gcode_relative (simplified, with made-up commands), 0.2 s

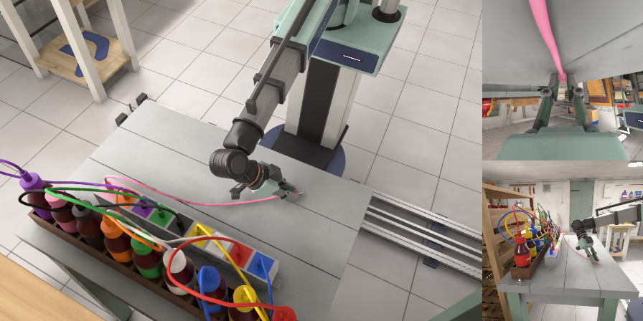R 583 143 819, -43 57 -71, -80 -60 0, 15. Base. Camera 1108 287 1666, -52 -29 -80, -48 88 -1

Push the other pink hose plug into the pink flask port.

G91 G1 X0.8 Y-0.8 Z18.8 A0.0 B0.0 C0.0 S0.0
